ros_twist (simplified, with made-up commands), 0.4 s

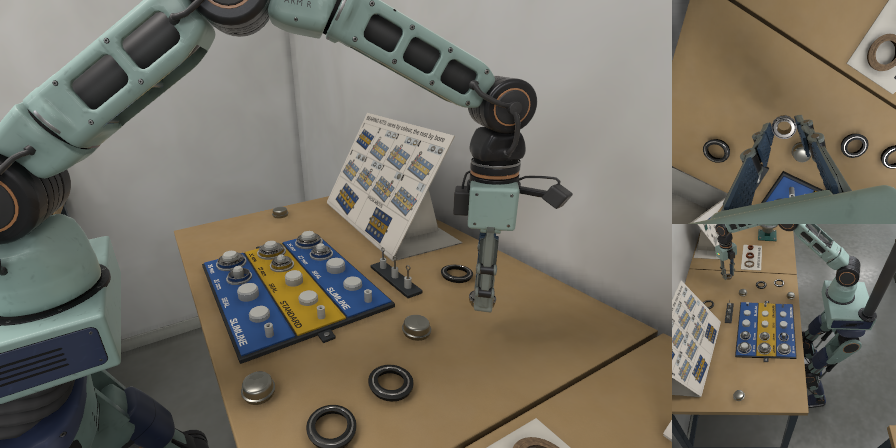R 613 -215 77, 1 -1 -100, -71 -70 0, 40. Base. Camera 188 -591 435, 39 83 -40, 89 -45 -6

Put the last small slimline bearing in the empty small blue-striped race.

twist: {linear: {x: -0.142, y: 0.175, z: 0.010}, angular: {x: 0.00, y: 0.00, z: 0.00}}
gripper: {position: 0.030}
cmd_vel: {linear: {x: 0.000, y: 0.000}, angular: {z: 0.000}}
